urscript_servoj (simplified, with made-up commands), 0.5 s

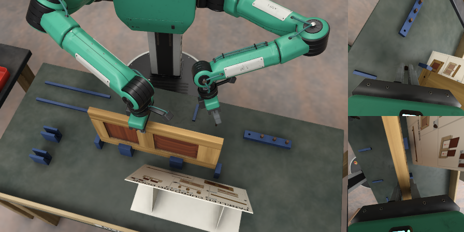R joints 120 5 -116 73 -54 80 -24, 636 31 253, 0 0 -100, 99 -16 0, 21. L joints 109 50 -113 127 70 -92 0, 519 282 131, 33 35 -88, 90 16 40, 11. Torso joints 505. Base. Camera 1111 188 1244, -47 -6 -88, -11 99 -1
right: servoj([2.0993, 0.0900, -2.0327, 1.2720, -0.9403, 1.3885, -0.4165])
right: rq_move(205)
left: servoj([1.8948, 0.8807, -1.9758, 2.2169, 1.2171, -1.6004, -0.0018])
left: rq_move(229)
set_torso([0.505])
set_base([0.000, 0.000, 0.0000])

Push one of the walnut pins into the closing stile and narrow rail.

right: servoj([2.0930, 0.0902, -2.0347, 1.2751, -0.9409, 1.3823, -0.4149])
right: rq_move(254)
left: servoj([1.8743, 0.7037, -1.8538, 2.2489, 1.1666, -1.6037, 0.4812])
left: rq_move(255)
